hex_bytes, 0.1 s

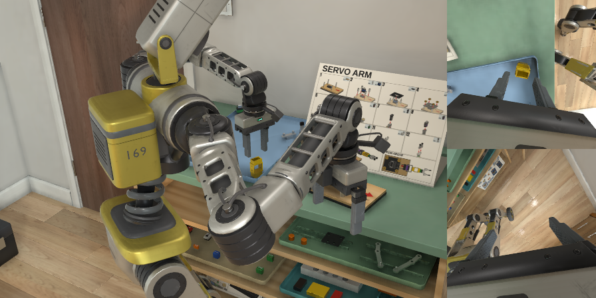R 182 627 912, 0 100 0, 44 0 -90, 110. L 51 785 1483, 0 100 0, -83 0 -55, 49. Base. Camera 876, -3 46 89, 100 6 0

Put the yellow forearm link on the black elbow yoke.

8008008008008008000008058048228008008008E1800800800
